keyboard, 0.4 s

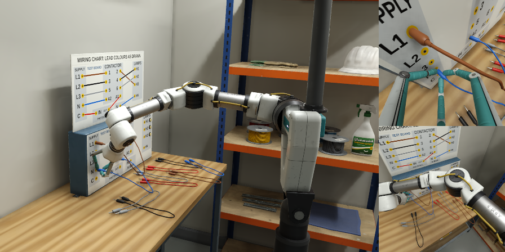R -342 569 1461, -41 71 58, 87 50 1, 15, tips 0 -20 199, 10 4 196, -10 3 196. Base. Camera 1525, 1 24 97, 100 -5 0

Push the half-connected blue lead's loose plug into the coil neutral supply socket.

> d1 x15 index 4 1 2 middle -4 1 2
